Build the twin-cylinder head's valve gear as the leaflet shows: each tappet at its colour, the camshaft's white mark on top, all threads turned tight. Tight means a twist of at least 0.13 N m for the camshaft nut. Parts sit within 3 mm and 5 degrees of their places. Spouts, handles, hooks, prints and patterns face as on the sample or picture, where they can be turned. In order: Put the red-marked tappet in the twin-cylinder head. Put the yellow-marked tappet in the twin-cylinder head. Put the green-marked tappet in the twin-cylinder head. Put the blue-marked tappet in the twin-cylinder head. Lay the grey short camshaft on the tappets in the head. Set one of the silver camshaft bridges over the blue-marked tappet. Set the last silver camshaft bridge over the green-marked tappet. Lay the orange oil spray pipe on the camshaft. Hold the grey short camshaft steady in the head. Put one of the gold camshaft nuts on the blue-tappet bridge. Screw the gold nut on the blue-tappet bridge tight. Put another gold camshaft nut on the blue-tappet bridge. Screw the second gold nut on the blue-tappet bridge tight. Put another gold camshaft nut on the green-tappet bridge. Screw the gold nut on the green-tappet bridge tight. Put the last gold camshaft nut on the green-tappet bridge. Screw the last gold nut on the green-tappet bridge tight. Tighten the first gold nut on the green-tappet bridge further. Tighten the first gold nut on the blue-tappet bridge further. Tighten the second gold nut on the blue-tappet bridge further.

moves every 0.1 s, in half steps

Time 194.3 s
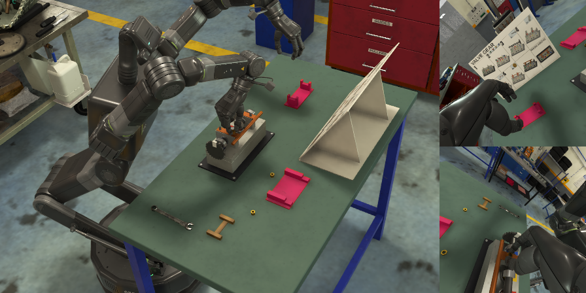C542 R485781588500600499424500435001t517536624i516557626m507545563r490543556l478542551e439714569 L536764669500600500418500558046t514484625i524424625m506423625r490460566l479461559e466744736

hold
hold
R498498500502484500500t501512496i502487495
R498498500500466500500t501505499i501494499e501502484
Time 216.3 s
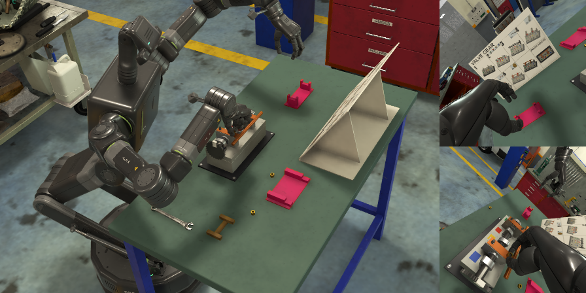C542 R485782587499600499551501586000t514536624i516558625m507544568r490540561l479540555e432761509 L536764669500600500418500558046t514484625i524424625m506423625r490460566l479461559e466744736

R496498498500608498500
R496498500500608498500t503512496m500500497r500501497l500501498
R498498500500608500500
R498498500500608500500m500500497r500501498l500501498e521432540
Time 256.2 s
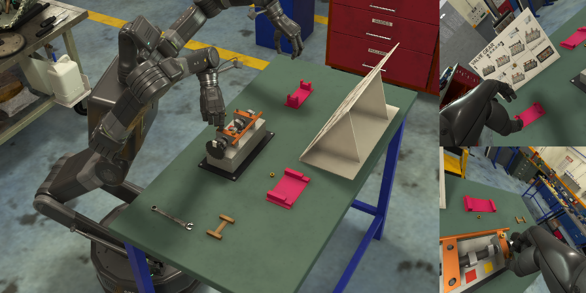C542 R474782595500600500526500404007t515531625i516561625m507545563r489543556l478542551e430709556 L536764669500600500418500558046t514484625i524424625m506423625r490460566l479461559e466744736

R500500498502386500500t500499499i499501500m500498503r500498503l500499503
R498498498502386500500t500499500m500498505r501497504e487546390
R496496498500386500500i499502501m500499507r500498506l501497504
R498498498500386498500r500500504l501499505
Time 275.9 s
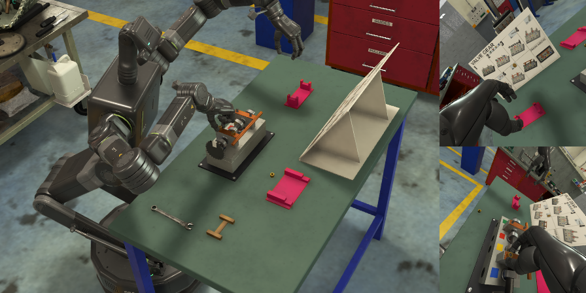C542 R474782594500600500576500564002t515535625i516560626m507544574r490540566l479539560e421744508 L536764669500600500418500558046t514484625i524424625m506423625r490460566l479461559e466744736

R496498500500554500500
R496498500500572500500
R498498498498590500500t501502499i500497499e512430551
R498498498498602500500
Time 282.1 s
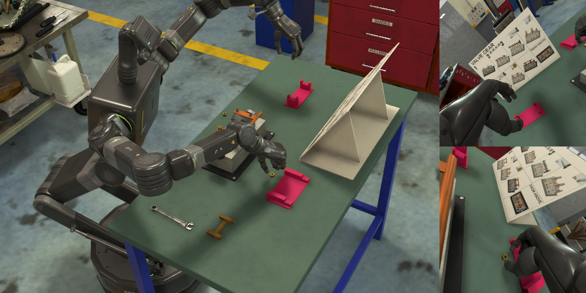C542 R515807568500600500595500530011t515528625i516565625m507544574r490540566l479539559e431752511 L536764669500600500418500558046t514484625i524424625m506423625r490460566l479461559e466744736

R498500500502482500500
R498502500502474500500
R498504498500466500500
R496504500500462500500
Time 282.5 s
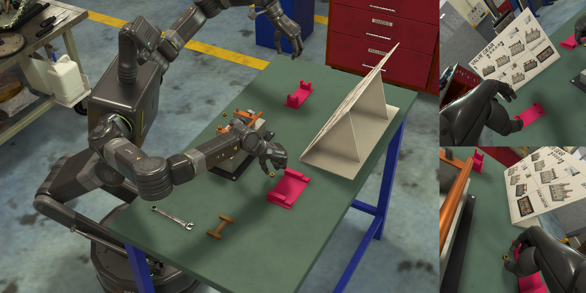C542 R515808568500600500588500547011t515528625i516565625m507544574r490540566l479539559e431755510 L536764669500600500418500558046t514484625i524424625m506423625r490460566l479461559e466744736

R496504500500462500500
R498502500500466500500
R498504500500474500500
R498508500500480500500
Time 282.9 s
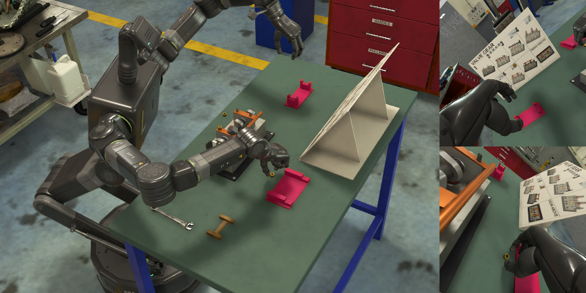C542 R515809568500600500574500567011t515528625i516565625m507544574r490540566l479539559e432760509 L536764669500600500418500558046t514484625i524424625m506423625r490460566l479461559e466744736

R498512500
R498516500
R496514500
R496512500e500500500
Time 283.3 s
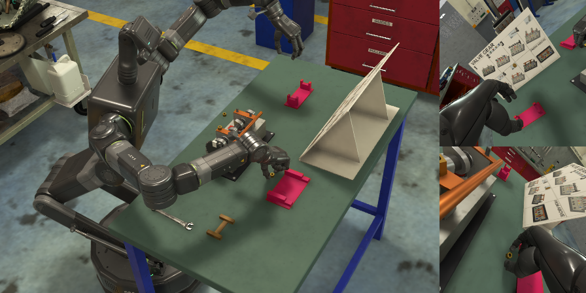C542 R515813568500600500571500570011t515528625i516565625m507544574r490540566l479539559e433762509 L536764669500600500418500558046t514484625i524424625m506423625r490460566l479461559e466744736

hold
R498502500
hold
hold
Rt500506499i500496500
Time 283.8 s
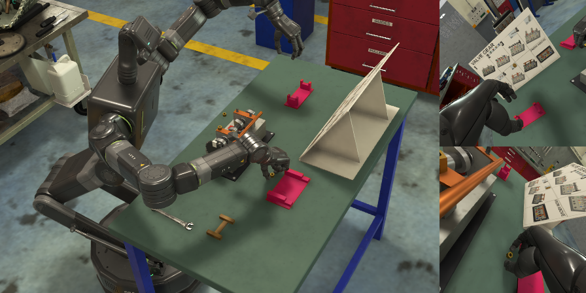C542 R515813568500600500571500570011t515528625i516565625m507544574r490540566l479539559e433762509 L536764669500600500418500558046t514484625i524424625m506423625r490460566l479461559e466744736

R498500500
Rt500506500i500496500
Rt500503500i500495500
Rt499503500
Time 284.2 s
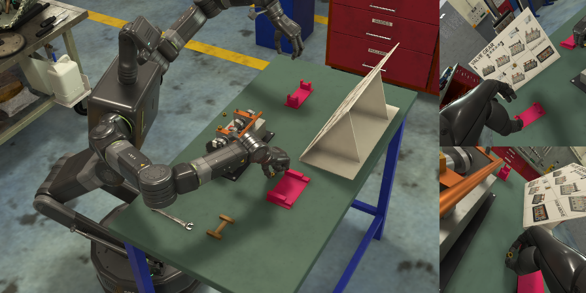C542 R515813568500600500571500570003t515534624i515560626m507544574r490540566l479539559e433762510 L536764669500600500418500558046t514484625i524424625m506423625r490460566l479461559e466744736

Rt500504500i501495500
Rt500501500i500498500
Rt501504499i501494498m500499499r500501499
R498498498t501508497i501490496m500500497r500500497l500500498
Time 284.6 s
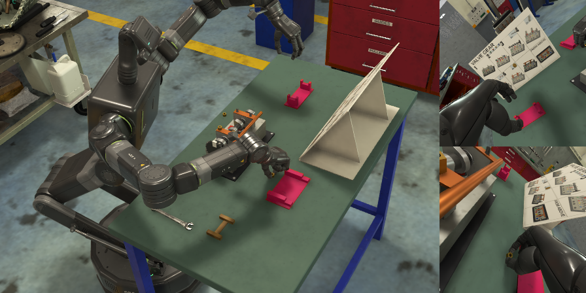C542 R515813568500600500571500570001t515535625i516558626m507544574r490540565l479539559e433762509 L536764669500600500418500558046t514484625i524424625m506423625r490460566l479461559e466744736

R498490498t501511496i502489496l501500497
R496474502500498500500m500500497r500500497
R492454517500488500500t502512497i502490497m500500497r500500497l501501497
R487440533500476500500m500500497r500500497
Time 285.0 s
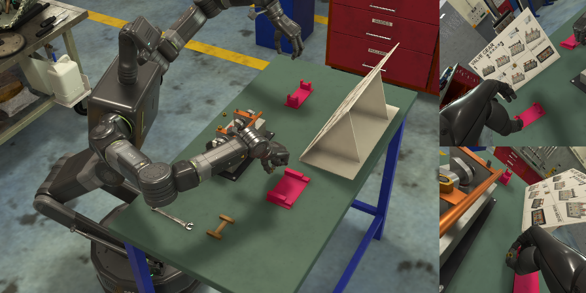C542 R514807570500600500567500574000t515536624i516558625m507544570r491540561l479540555e433761510 L536764669500600500418500558046t514484625i524424625m506423625r490460566l479461559e466744736

R482432547500468500500m500500497r500500497l500500498
R479432554500464500500i501489496m500500497r500500497l500500498e522476524
R479434556500462500500e527474530
R479434556500462500500m500500497r499501498l500501498
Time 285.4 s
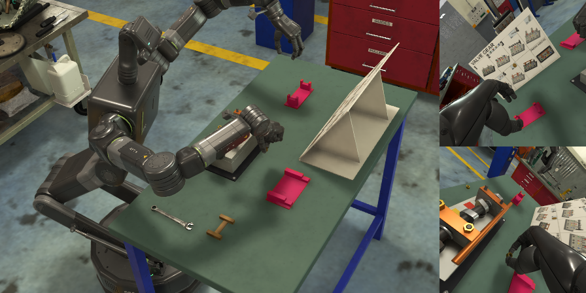C542 R510793581500600500545500589000t515536624i516558625m507544566r491540558l479540553e438756515 L536764669500600500418500558046t514484625i524424625m506423625r490460566l479461559e466744736

R479434556502462500500
R477438554502462500500m500500497
R477440554500462500500m500501498r500501499l500501499
R479446554500462500500
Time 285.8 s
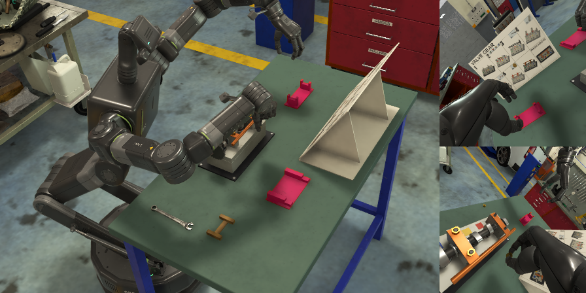C542 R506780593500600500518500598001t515536624i516558625m507545563r490541557l478541552e444752523 L536764669500600500418500558046t514484625i524424625m506423625r490460566l479461559e466744736

R479456556500462500500e534482549
R477468554500462500500t502511496r500501499e532484549
R480478550500464502500e528492547
R482484545502468500500e526496542
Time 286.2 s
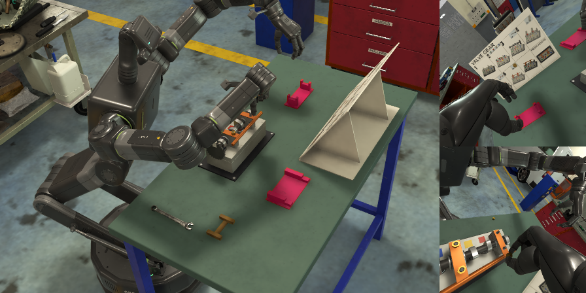C542 R502774605499600500491500600001t515536624i516558625m507545563r490542556l478541551e450749533 L536764669500600500418500558046t514484625i524424625m506423625r490460566l479461559e466744736

R483492537502474500500
R486498527500480500500
R493508513500490500500
R496516504
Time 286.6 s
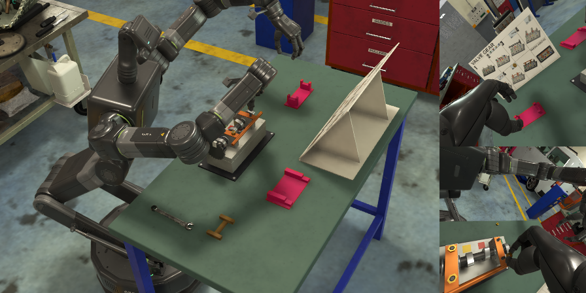C542 R500775610499600500479500598001t516536624i516558625m507545563r490542556l478541551e454749538 L536764669500600500418500558046t514484625i524424625m506423625r490460566l479461559e466743736

R498516498
R498510498
R498504498
R496502500
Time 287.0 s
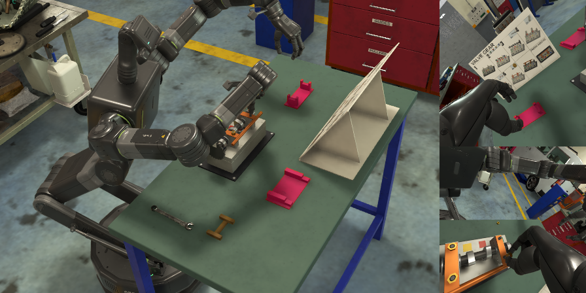C542 R500777610499600500480500598001t516536624i516558625m507545563r490542556l478541551e454751537 L536764669500600500418500558046t514484625i524424625m506423625r490460566l479461559e466743736

R496502500
hold
hold
R498498498
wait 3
R498500500
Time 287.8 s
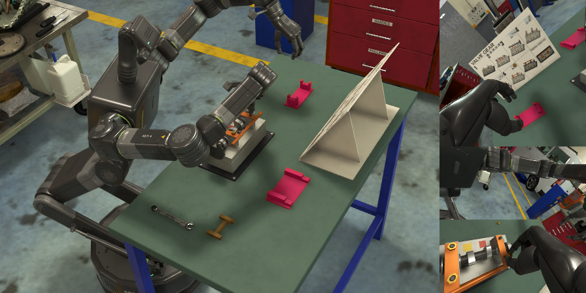C542 R500778610499600500480500598001t516536624i516558625m507545563r490542556l478541551e454751537 L536764669500600500418500558046t514484625i524424625m506423625r490460566l479461559e466744736

R500502500
R498502498
R498502498
R498504498
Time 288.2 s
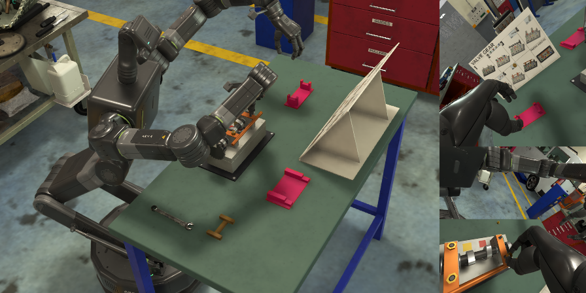C542 R500779610499600500480500598001t516536624i516558625m507545563r490542556l478541551e454752537 L536764669500600500418500558046t514484625i524424625m506423625r490460566l479461559e466744736

R498506500
R496506498
R496504498
hold
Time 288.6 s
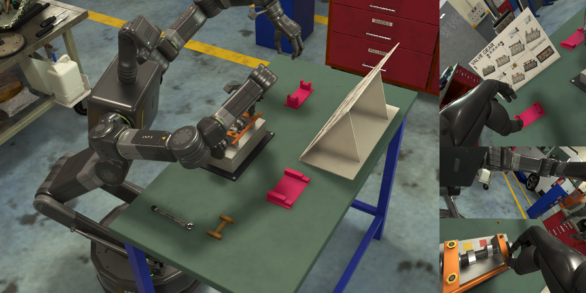C542 R500780610499600500480500598001t516536624i516558625m507545563r490542556l478541551e454753537 L536764669500600500418500558046t514484625i524424625m506423625r490460566l479461559e466744736

hold
hold
R496500500t501513496i502487496r500501500
R496502500t501514495i502487495
R496502498500510500500
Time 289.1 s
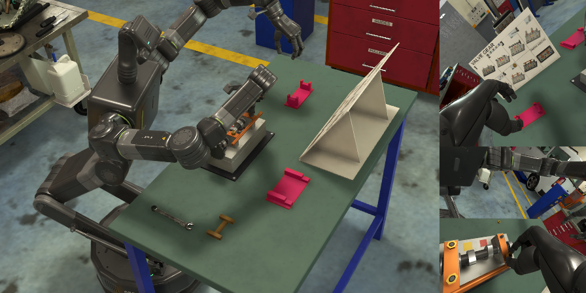C542 R500781610499600500480500598001t515536624i516558625m507545563r490543556l478541551e454753537 L536764669500600500418500558046t514484625i524424625m506423625r490460566l479461559e466744736

R496500498500522500500
R496500498498548500500t502514495e475480470
R498500498498572500500
R498500498500588498500e449452459
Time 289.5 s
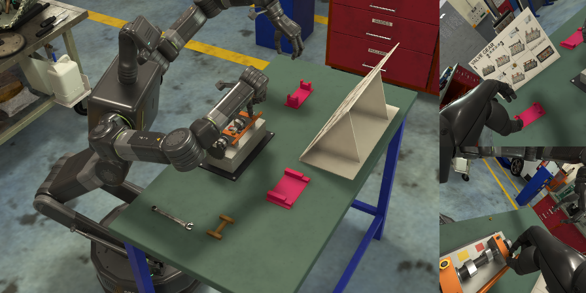C542 R500781610499600499513501599000t514536624i516558625m507545563r490543556l478541551e449749531 L536764669500600500418500558046t514484625i524424625m506423625r490460566l479461559e466744736

R498500498500598498500
R496500498500600498500e446420493
R496500498502600500500
R498500498502598500500e458408541
